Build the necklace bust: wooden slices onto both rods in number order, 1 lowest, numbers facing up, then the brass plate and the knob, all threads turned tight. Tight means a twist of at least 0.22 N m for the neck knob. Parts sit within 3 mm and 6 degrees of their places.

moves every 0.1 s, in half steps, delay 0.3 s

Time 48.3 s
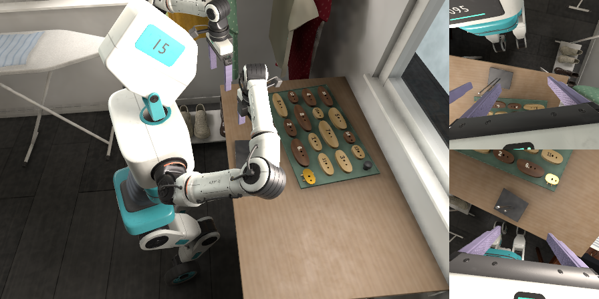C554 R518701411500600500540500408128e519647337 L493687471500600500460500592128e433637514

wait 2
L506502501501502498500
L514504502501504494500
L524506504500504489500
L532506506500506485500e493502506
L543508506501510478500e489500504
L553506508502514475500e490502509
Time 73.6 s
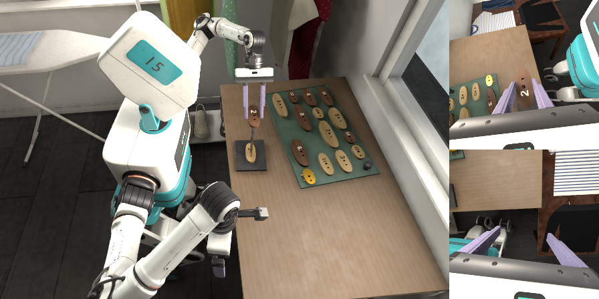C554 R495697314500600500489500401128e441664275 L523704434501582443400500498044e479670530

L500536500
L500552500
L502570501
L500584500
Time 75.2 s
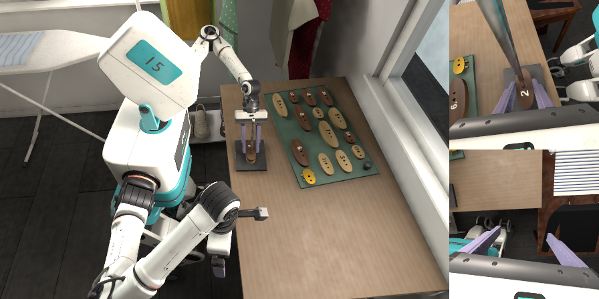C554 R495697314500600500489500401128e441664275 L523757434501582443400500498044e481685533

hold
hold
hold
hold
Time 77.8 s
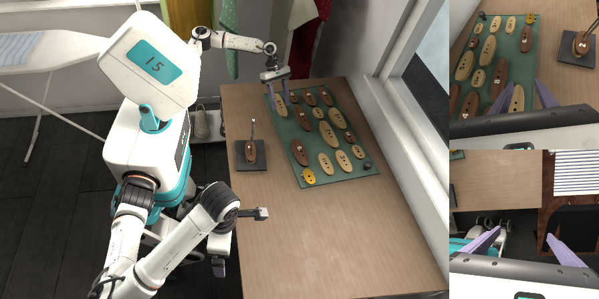C554 R495697314500600500489500401128e441664275 L561748491524583449410500457057e471688538

B500500480
R499500497 L501500498 B500500464
L502500496 B500500452
B500500442
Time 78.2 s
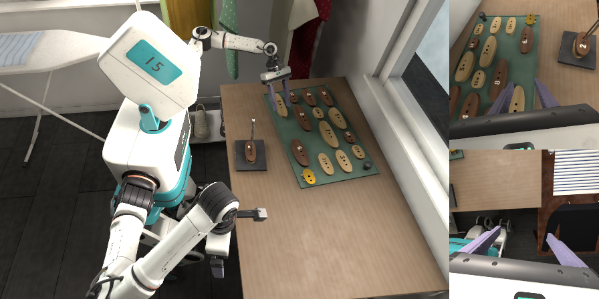C554 R493697312500600500486500401128e437664275 L563748487522583449408500460057e475688537

R498500499 B500500434
B500500429
L499500497 B500500427
B500500428
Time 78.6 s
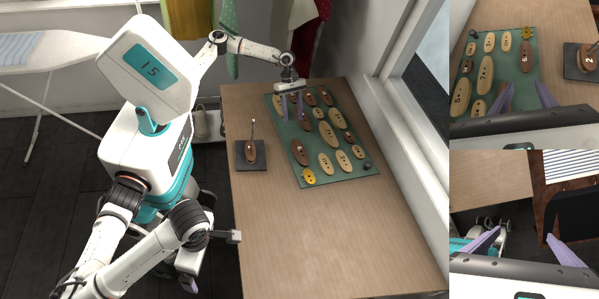C554 R475697302500600500470500405128e414664275 L575748462513583446403500476057e496688526

L500500500 B500500433
B500500441
B500500452
B500500464
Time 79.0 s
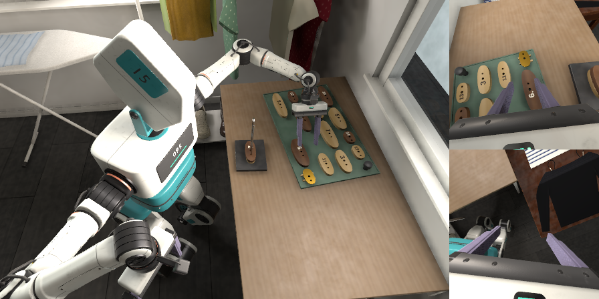C554 R449697292500600500448500415128e386664280 L584748425500583444400500500057e520688508

R502500501 L501500503 B500500477
hold
R504500502 L500500504
hold
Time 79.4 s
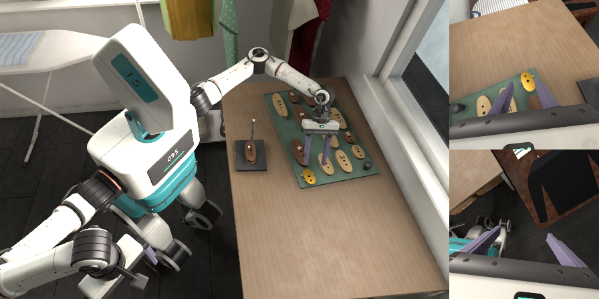C554 R438697291500600500440500420128e372664285 L585748410495583445400500509057e531688496

R500500500
hold
hold
hold
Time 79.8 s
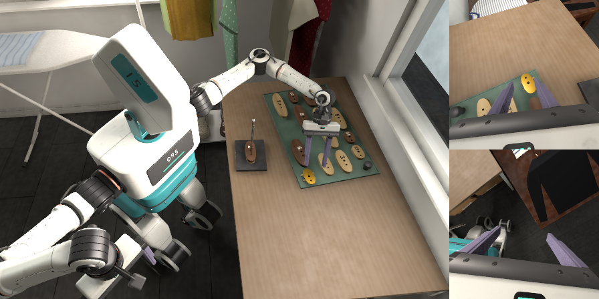C554 R438697291500600500440500420128e372664285 L585748411495583444400500509057e531688497

L519500506500496500500
L540500513500490500500
L563500521502484501500
L583500530502478501500
L597500537503474499500
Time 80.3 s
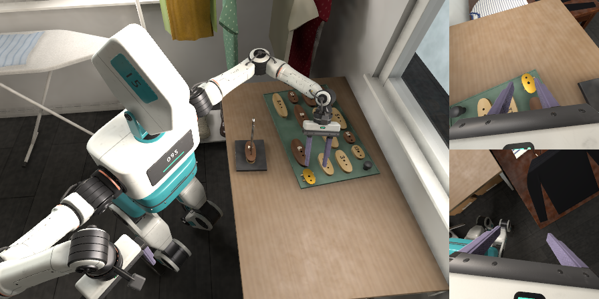C554 R438697291500600500440500420128e372664285 L588748411496583444400500507057e532688496

L602506537501474498500
L593522533501478498500
L577538528503484499500
L553540519
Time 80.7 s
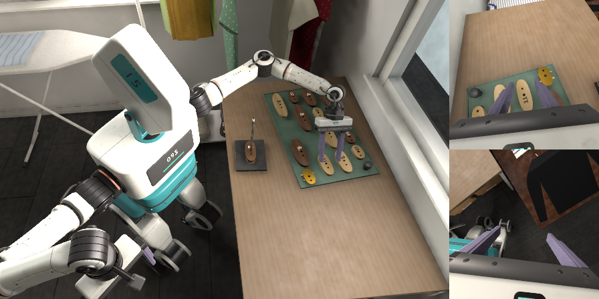C554 R438697291500600500440500420128e372664285 L606748418505584445400499490057e537686488

L531534509501496498500
L515520505
L505508502
hold
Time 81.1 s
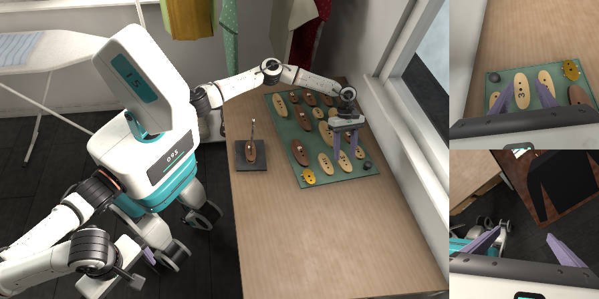C554 R438697291500600500440500420128e372664285 L621756423509584446402499481057e542689479

hold
hold
L502510501
L502518501
